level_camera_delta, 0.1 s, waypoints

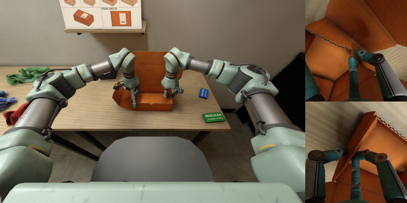R 94 463 432, 0 100 0, -100 0 2, 9, tips 0 -28 144, 5 1 140, -5 1 140. L -118 465 452, 1 100 8, -94 -2 33, 67, tips 0 4 147, 95 -55 129, -2 -10 136. Base. Head 0 50. Camera 521, 0 77 64, 100 0 0

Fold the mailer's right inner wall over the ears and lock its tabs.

R505500500500500500512t500527487i471485475m528485477 L499504501502500500505t500482489i497501502m510515487 B501499500 E496499
